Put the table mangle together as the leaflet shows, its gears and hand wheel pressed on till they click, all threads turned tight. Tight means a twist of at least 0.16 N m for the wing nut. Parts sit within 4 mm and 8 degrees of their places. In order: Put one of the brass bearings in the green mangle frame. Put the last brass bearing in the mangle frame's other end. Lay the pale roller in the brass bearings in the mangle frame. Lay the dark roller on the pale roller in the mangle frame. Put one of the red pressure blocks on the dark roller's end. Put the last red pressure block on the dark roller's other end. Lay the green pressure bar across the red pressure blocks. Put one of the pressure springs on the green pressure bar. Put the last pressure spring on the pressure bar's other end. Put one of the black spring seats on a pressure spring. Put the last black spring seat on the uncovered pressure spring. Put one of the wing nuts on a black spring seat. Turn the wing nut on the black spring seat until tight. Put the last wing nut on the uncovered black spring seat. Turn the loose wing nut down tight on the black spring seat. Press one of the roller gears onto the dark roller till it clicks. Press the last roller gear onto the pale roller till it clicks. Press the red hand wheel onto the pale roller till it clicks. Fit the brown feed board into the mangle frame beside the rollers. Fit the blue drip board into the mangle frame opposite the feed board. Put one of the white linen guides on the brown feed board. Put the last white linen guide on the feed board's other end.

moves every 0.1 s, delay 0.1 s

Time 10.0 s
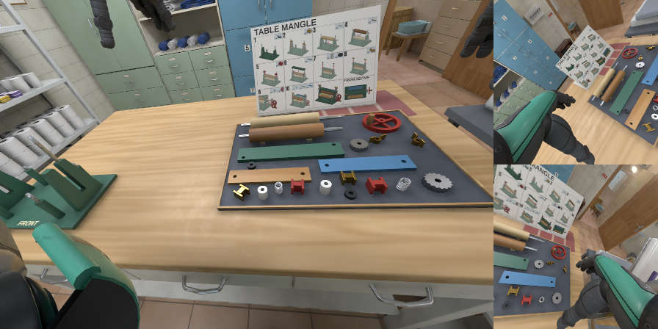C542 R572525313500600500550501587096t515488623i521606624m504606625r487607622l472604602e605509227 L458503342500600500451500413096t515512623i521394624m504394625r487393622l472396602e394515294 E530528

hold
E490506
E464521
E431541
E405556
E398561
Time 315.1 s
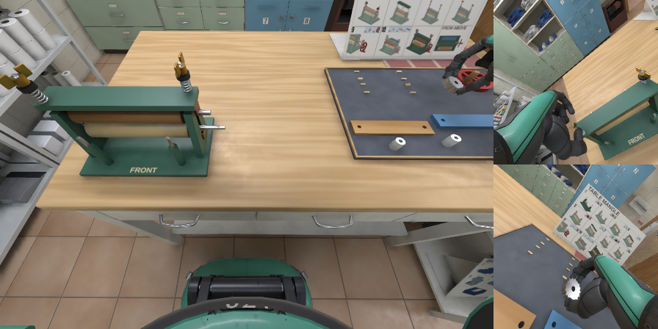C559 R625569348494599514496486599035t515519624i524569625m506569625r490542557l478541552e628526235 L423525313500600500499500400018t517476607i517430607m506457574r490460566l479461560e372524239 E500546

R448498487504496516500r499501499l500501499
R448498487504496516500
R447498487504496516500e499507488
R447497487504496516500e499507490
R448498488503496516500e499506493
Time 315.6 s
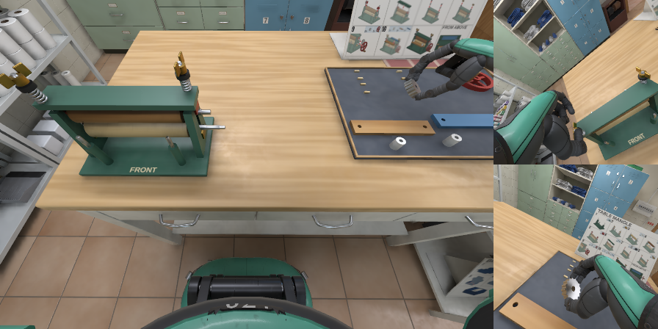C559 R597567342467592521494476597035t515520624i524569625m506569625r490542556l478542551e628529226 L423524312500600500499500400018t517476607i517430607m506457574r490460566l479461560e372524239 E500546

R448497488502496515500e499503496
R448498488502496515500e499503497
R448498488502496516500
R448499488502496516500
R448499488501496516500
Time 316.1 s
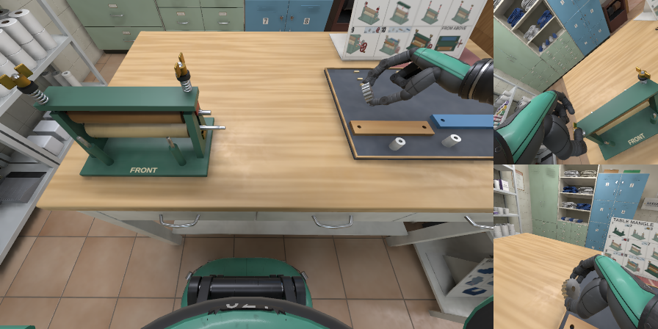C559 R568566336441578521495470595035t515520624i524569625m506569625r490543556l478542551e628531224 L423525313500600500499500400018t517476607i517430607m506457574r490460566l479461560e372524239 E500546

R448498488500496515500
R448498488500496515500
R457499490500497513500
R474499494500498508500
R487499497500499504500t504526493r500501500
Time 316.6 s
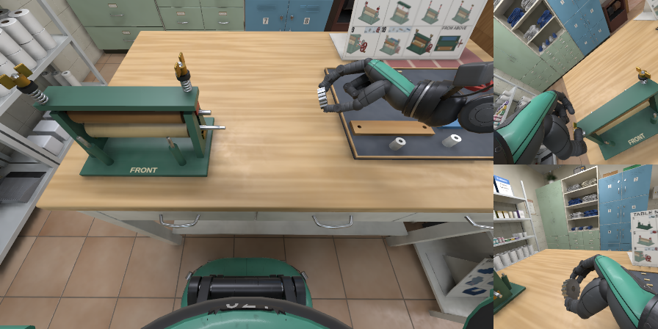C559 R543565331423561518497469595035t515520624i524569625m506569625r490543556l478542551e628529231 L423525313500600500499500400018t517476607i517430607m506457574r490460566l479461560e372524239 E500546

R492499498500499503500
R492499498
R492499498500500502500
R492499498500500502500
R492500499500500502500
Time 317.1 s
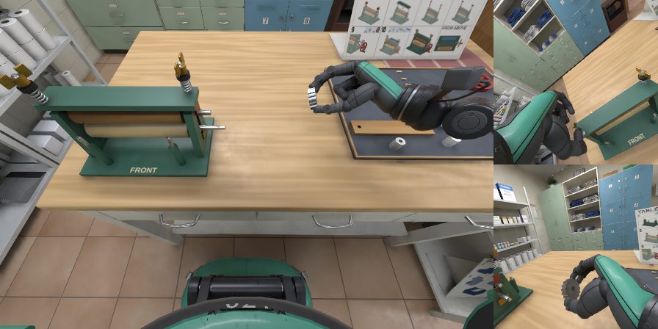C559 R538564330420557517497468595035t516520624i524569625m506569625r490543556l478542551e628529233 L423525313500600500499500400018t517476607i517430607m506457574r490460566l479461560e372524239 E500546

R492500499500500502500
R492499498499500502500
R491499497499499502500e499503503
R490499497500500502500e499507503 Le500500500
R491500498500500503500e499503504
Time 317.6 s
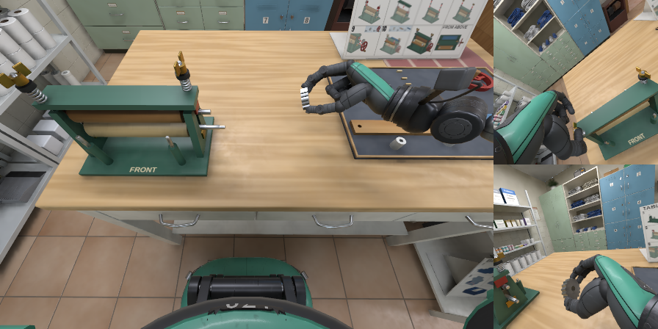C559 R534563329417554515497469595035t516520624i524569625m506569625r490543556l478542551e628528236 L423524312500600500499500400018t517476607i517430607m506457574r490460566l479461560e372523239 E500546

R489498498500501503500e498501506
R485498496500501504500e498503508
R482499496500501504500e497504510
R479501496499501505500e497532503
R477503495498500506500e495542505
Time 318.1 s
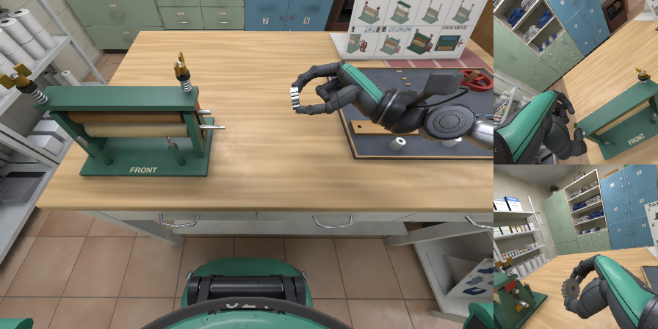C559 R528563328414549514497468595035t516520624i524569625m506569625r490543556l478542551e627530239 L423525313500600500499500400018t517476607i517430607m506457574r490460566l479461560e372523238 E500546

R476502495498500507500e495527509
R464500493498499511500e492529517
R454499490497497514500e488526527 Le500503502
R452497490498497514500e485521532
R455498491498497513500e483520531
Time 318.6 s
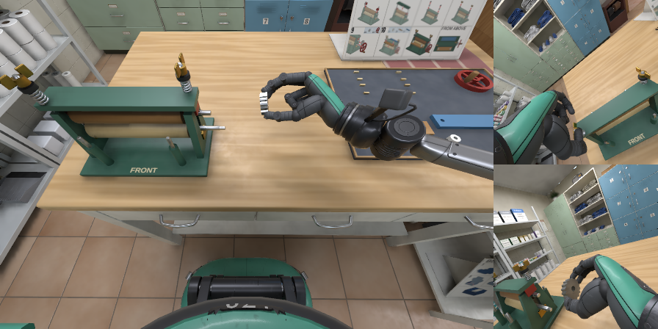C559 R510563324406533509499471596035t516520624i524569625m506569625r490543556l478542551e624541247 L423525313500600500499500400018t517476607i517430607m506457574r490460566l479461560e372524238 E500546

R464498492498498510500e485516525
R475499494498498507500e485535506
R486499496499499504500e470587465
Re479566467
Re486540476
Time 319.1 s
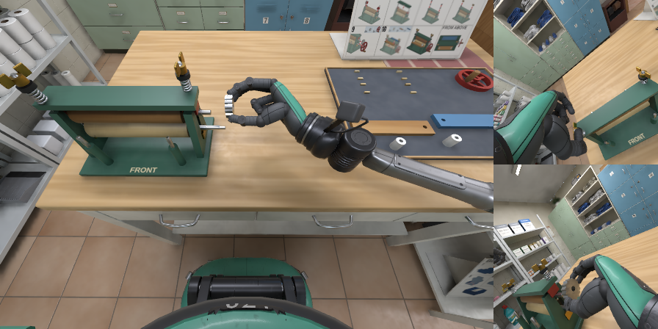C559 R495562321402521505500474596035t516520624i524569625m506569625r490543556l478542551e615558254 L423525313500600500499500400018t517476607i517430607m506457574r490460566l479461560e372524239 E500546

Rt502526493m500488496e489529481
Re489529481
Re489529482
Re489529482
hold
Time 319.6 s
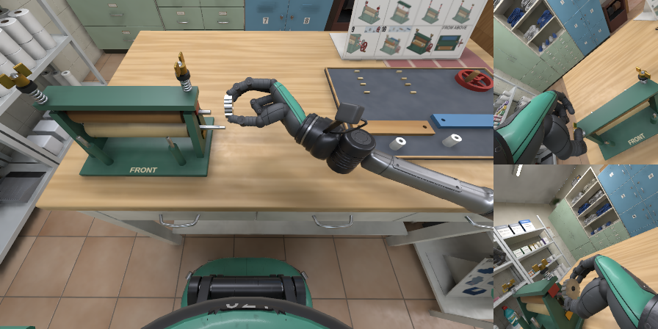C559 R495562321402520506500473596035t515520624i524569625m506569625r490543556l478542551e614561253 L423525313500600500499500400018t517476607i517430607m506457574r490460566l479461560e372524239 E500546

hold
R494503500499500501500
R486508499499501502500e490511507
R484509499500501502500e489513507
R488506499500501502500
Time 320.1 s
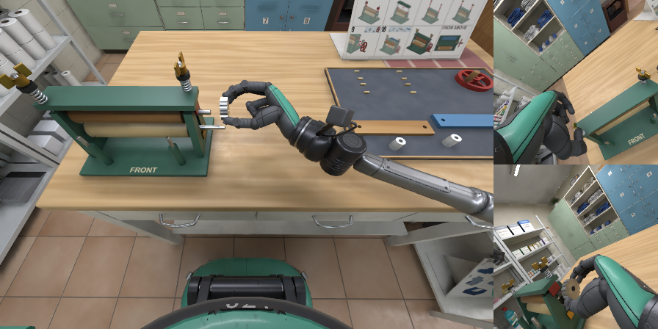C559 R492564321402519507501474597035t515520624i524569625m506569625r490543556l478542551e613562254 L423525313500600500499500400018t517476607i517430607m506457574r490460566l479461560e372524239 E500546

R493503498
R498501499
hold
hold
R496500499
R493500499501499501500
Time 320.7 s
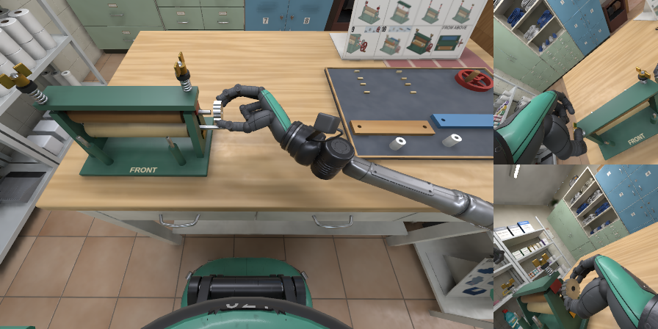C559 R489565321402518507502474597035t515520624i524569625m506569625r490543556l478542551e610566255 L423525313500600500499500400018t517476607i517430607m506457574r490460566l479461560e372524239 E500546

R492500499
R493500500
hold
hold
hold
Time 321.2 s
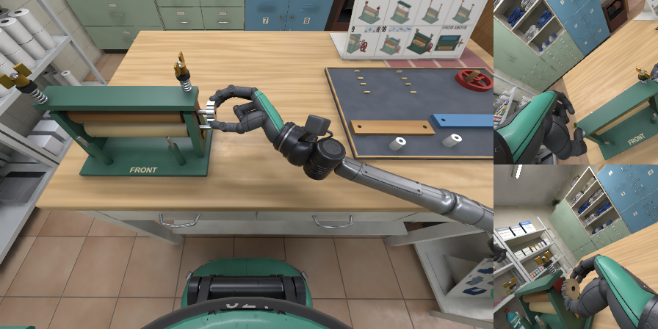C559 R486566320402517506502474596035t515520624i524569625m506569625r490543556l478542551e608568257 L423525313500600500499500400018t517476607i517430607m506457574r490460566l479461560e372524239 E500546

hold
R493499500t503530491i497485496m499486495
R487500500t504537487i497481494m499483493
R486500500t504538486m499482493
R489500500t504540485i498478493m500480492
R489500499m500481493
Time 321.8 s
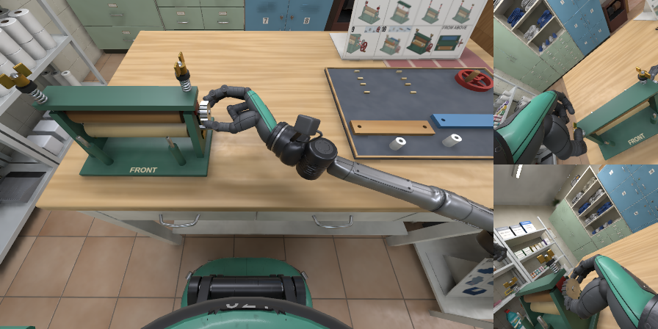C559 R482566321402517506502473596034t515520624i523569625m506569625r490543556l478542551e605569260 L423525313500600500499500400018t517476607i517430607m506457574r490460566l479461560e372524239 E500546

R486500499
R486500499
hold
Ri497481494
hold
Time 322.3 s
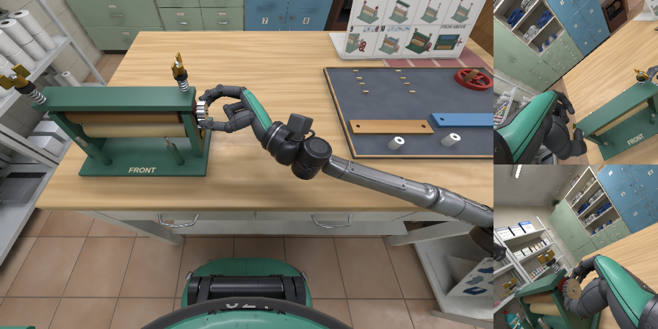C559 R480565321402517507503474596033t516519624i524567625m506568624r490543556l478542551e603569261 L423524313500600500499500400018t517476607i517430607m506457574r490460566l479461560e371524239 E500546

R489501498
R492501498
R496501498
R500501498
R503501499
R505501499
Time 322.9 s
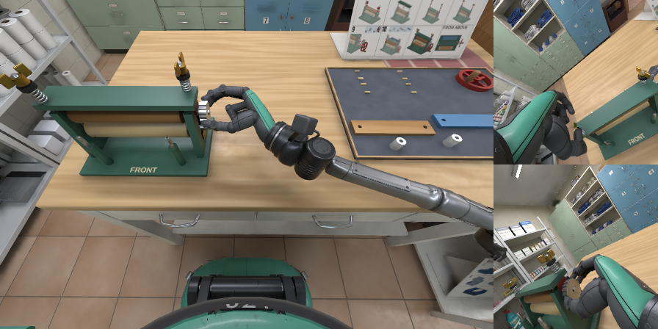C559 R482565321402517507502474596033t516520624i524567625m506568625r490543556l478542551e605568260 L423525313500600500499500400018t517476607i517430607m506457574r490460566l479461560e372524239 E500546

R508501499
Rm499480492
hold
hold
R504500500
hold
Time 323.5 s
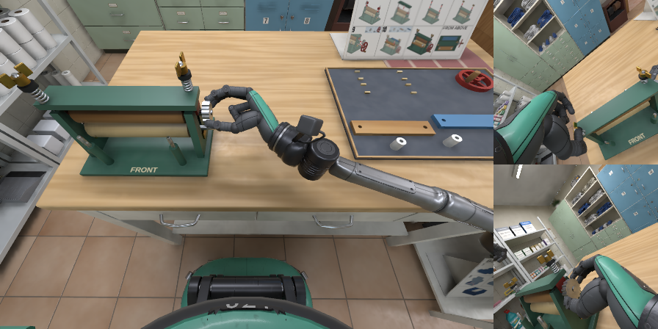C559 R484565320402516507502473596033t517520624i524568625m506569625r490543556l478542551e606568259 L423525313500600500499500400018t517476607i517430607m506457574r490460566l479461560e373524239 E500546

R502501500
R499501500
R497501500
R495501500
Rt501540485
R496501499
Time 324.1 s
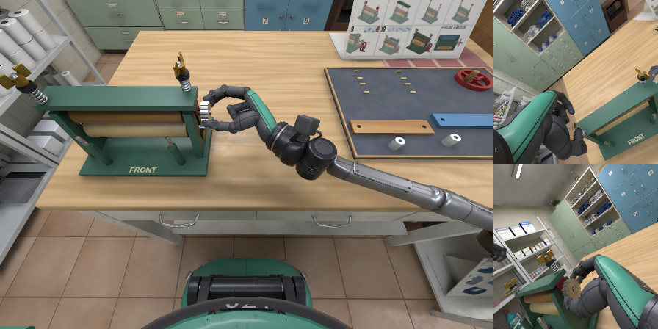C559 R482565321402516507502473596033t517520624i524568625m505568625r490543556l478542551e605568260 L423525313500600500499500400018t517476607i517430607m506457574r490460566l479461560e372524239 E500546

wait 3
Rt500521495i499490497m500490497
Rt501500500i500499500m500499500
Rt500499500i500501500m500501500
Rt500499500i500502500m500502500
Rt499499500i500502500m500502500
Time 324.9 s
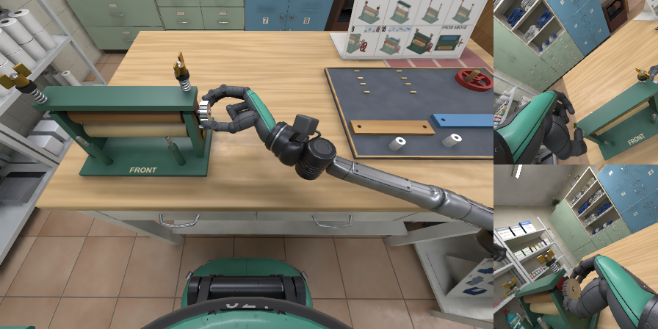C559 R482566321402517507502474596037t517518625i524569626m505570625r490543556l478542551e605568260 L423525313500600500499500400018t517476607i517430607m506457574r490460566l479461560e372524239 E500546

Rt500498500i500502500m500502500
Rt499494500i499508500m500508500r500498503l500499503
Rt499496500i499509500r500499503
Rt499499500i499506500m501505500r500498506l501498506
Ri500501500l501499504
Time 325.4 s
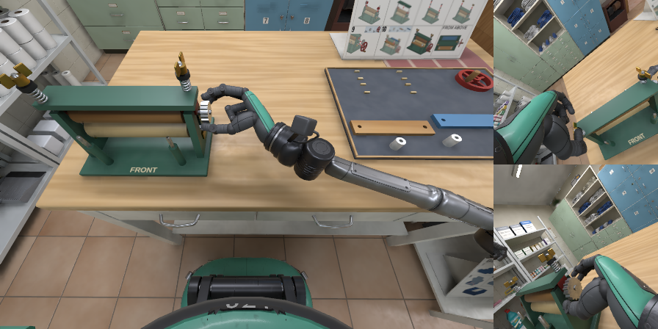C559 R482566320402517506502474596047t516514625i524576626m506576625r490542557l478541552e605569260 L423525313500600500499500400018t517476607i517430607m506457574r490460566l479461560e372524239 E500546

R507499500l500500503
R520499500t500501500r500500502l500500502
R532500500r500500502
R539499500r500500502
R537499499r500500502l501500501
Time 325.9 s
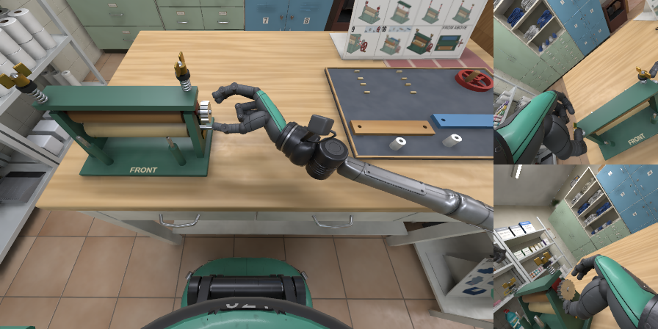C559 R489566320402517506502474596049t516515625i524579626m506579625r490541563l478540558e610566255 L423525313500600500499500400018t517476607i517430607m506457574r490460566l479461560e372524239 E500546

R529500499
R518500500
Rr500499501l500499501
R501500500
hold
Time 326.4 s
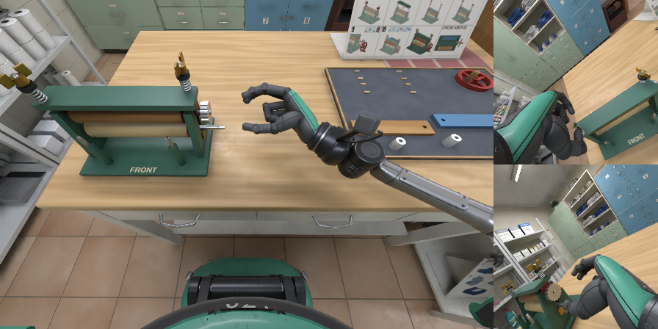C559 R502566320402517506502474596049t516515625i524579626m506579625r490541566l479540559e616564244 L423525313500600500499500400018t517476607i517430607m506457574r490460566l479461560e372524239 E500546

hold
R501500501
R506502505501499498500
R515507513503499494500
R527511522504499489500
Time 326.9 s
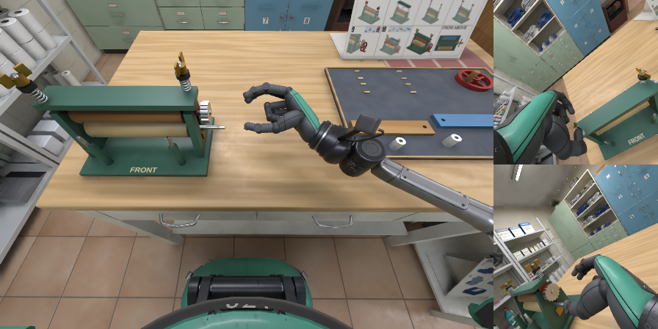C559 R504566322402519506500473596049t516515625i524579626m506579625r490540566l478539560e616564244 L423525313500600500499500400018t517476607i517430607m506457574r490460566l479461560e372524239 E500546

R541515531504498485500
R558517537503498480500
R576517542501500476500e514472497
R596512543498503472500e513470495
R617507540494507469500e513467492
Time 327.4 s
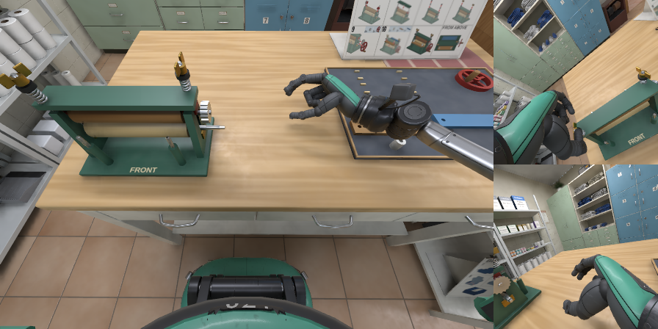C559 R529575337411546505489469595049t516515625i524579626m506579625r490540566l478539560e621554243 L423525313500600500499500400018t517476607i517430607m506457574r490460566l479461560e372524239 E500546

R643498534496512463500e513462489
R665488523498515455500e512460485
R677474505497517452500e509463484
R674460483494519455500
R658451463491520461500
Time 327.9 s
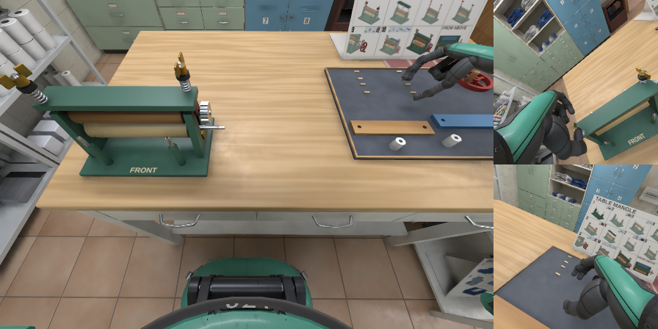C559 R617572350472595513497485599049t516515625i524579626m507579625r490540566l478539560e627536237 L423525313500600500499500400018t517476607i517430607m506457574r490460566l479461560e372524239 E500546

R633447451489519468500
R605451447489518476500
R576459451491515483500
R549471463494511489500
R524484480496506494500
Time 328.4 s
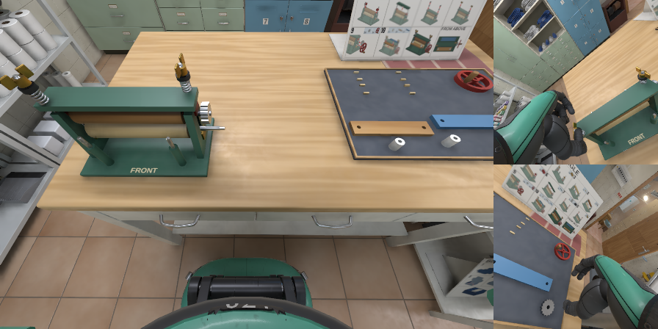C559 R676548325517599497524498597049t516515625i524579626m506579625r490540566l478539560e628522230 L423525313500600500499500400018t517476607i517430607m506457574r490460566l479461560e372524239 E500546

R507496494
hold
R499501501500499499500
hold
R499503500t499499500i500501500m500501500
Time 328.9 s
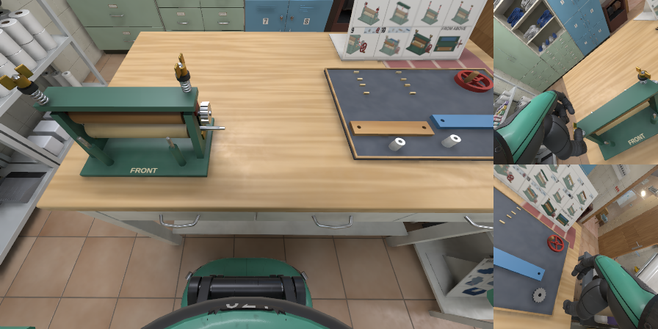C559 R680545321521598494527500596049t516515625i524579626m507579625r490540566l478539560e628521229 L423525313500600500499500400018t517476607i517430607m506457574r490460566l479461560e372524239 E500546

R499514501
R500527501
R500538500
R500543500
R500541500
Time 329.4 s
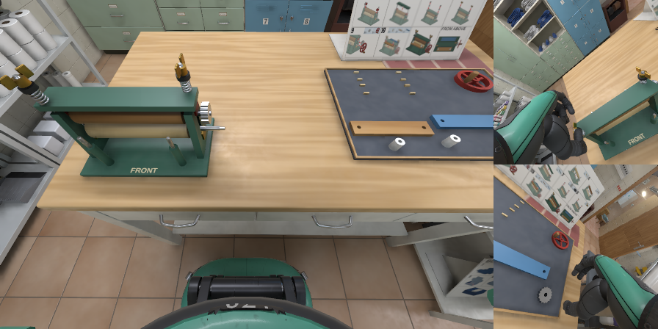C559 R680558322521598494527500596051t515514625i524579626m507580625r490540566l478539560e628517226 L423525313500600500499500400018t517476607i517430607m506457574r490460566l479461560e372524239 E500546

R500534500
R500525500500500499500
R500517500
R500508500
hold
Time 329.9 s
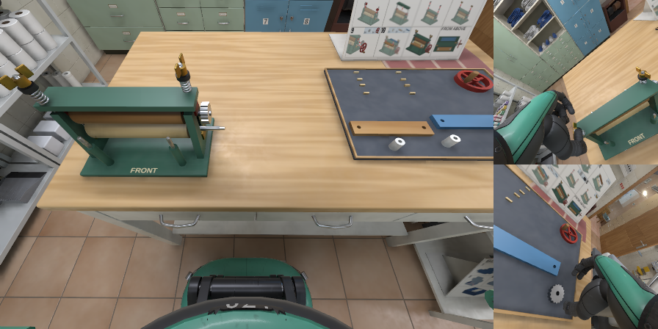C559 R680572322521598494527500596051t515514625i524579626m507580625r490540566l478539560e628517226 L423525313500600500499500400018t517476607i517430607m506457574r490460566l479461560e372524239 E500546

hold
R504512498
R507524496501500501500
R507529497
R504526498
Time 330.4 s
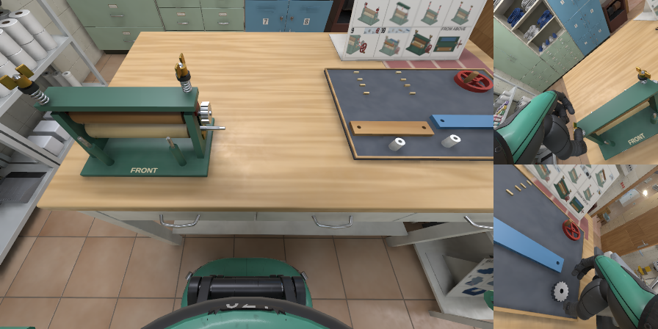C559 R682579321521598495527499596051t515514625i524579626m507580625r490540566l478539560e628519226 L423525313500600500499500400018t517476607i517430607m506457574r490460566l479461560e372524239 E500546

R501524500
R500520500
R500512500
hold
hold
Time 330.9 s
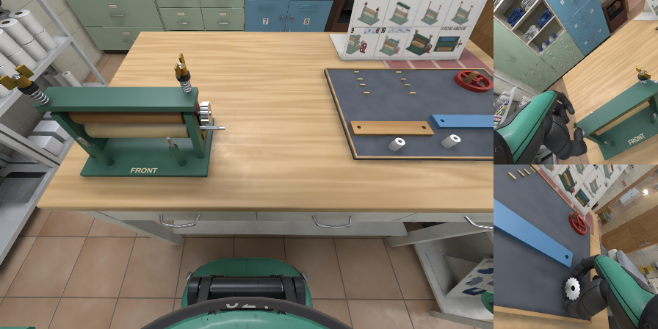C559 R683588321521598495526499596051t515514625i524579626m507580625r490540566l478539560e628522228 L423525313500600500499500400018t517476607i517430607m506457574r490460566l479461560e372524239 E500546

Rt500503500i500497500m500497500
Rt500505500i500495500m500495500
Rt500505500i500495500
Rt500505500i500495500m500495500
Rt500499500i500494500m500495500
Ri500494500m500495500
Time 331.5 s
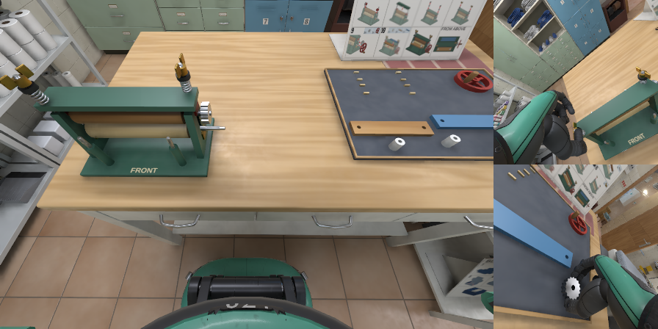C559 R683588321521598496526499596040t515519625i524574626m506574625r490540566l478539560e628522228 L423525313500600500499500400018t517476607i517430607m506457574r490460566l479461560e372524239 E500546

Ri500494500m500495500
Ri500499500m500495500
Rm500495500
Rt501506499i500496499m500499499
Rt501516497i499491498m500495498r500501498l501501498
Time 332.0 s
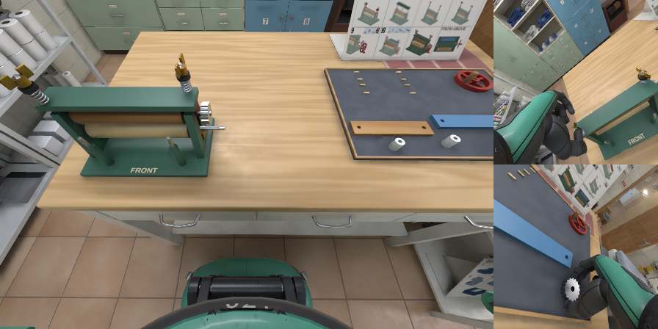C559 R683588321521598496526499596039t515516625i524571626m507568626r490540566l478539560e628522228 L423525313500600500499500400018t517476607i517430607m506457574r490460566l479461560e372524239 E500546

Rt502525494i499487496m499491496r500500497
R500499500t502527493i498486496m499488495r500500497l501501497
R500489499i498485496r500500497
R499475499m500488496r500500497l500500498
R497461499r500500497l500500498
R492456499501499502500r500500497l500500498
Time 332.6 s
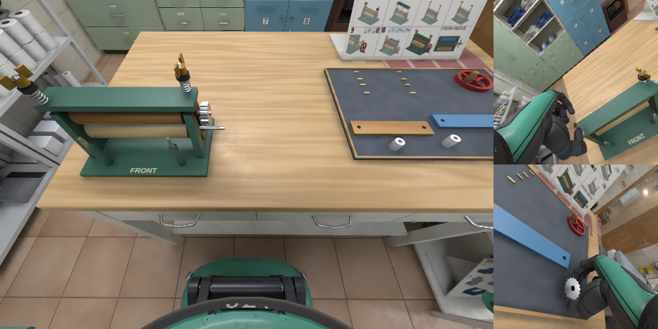C559 R683586320521598495526499596034t515519624i523569625m506567624r490540562l479540556e628520227 L423525313500600500499500400018t517476607i517430607m506457574r490460566l479461560e372524239 E500546

R474466499504498506500
R457483498506497510500r500501497l500501498
R448495498507496512500
R445498498507496513500
R445499498507496513500r500501498l500501498
